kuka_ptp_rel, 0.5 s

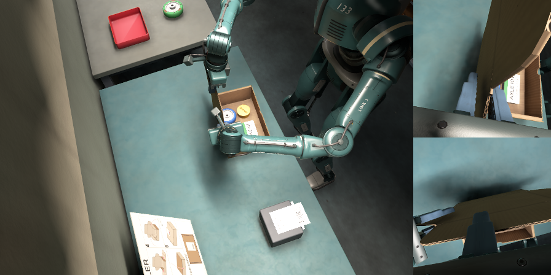R joints 92 -6 -77 55 74 -98 64, 558 60 317, 18 -3 -98, -10 -100 1, 0. L joints 63 34 -57 65 106 -82 -74, 557 144 203, -8 -70 -71, -99 11 1, 15. Torso joints 471. Base. Camera 712 774 1290, -7 -49 -87, -94 31 -10

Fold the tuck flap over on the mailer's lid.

R: PTP_REL {A1 -2.89, A2 4.19, A3 -2.12, A4 14.97, A5 0.75, A6 -0.20, A7 10.70}
R: GRIP(0.3)
L: PTP_REL {A1 0.15, A2 0.01, A3 0.01, A4 0.10, A5 -0.02, A6 -0.12, A7 0.18}
L: GRIP(3.2)
SET_torso({t1 -1.2})
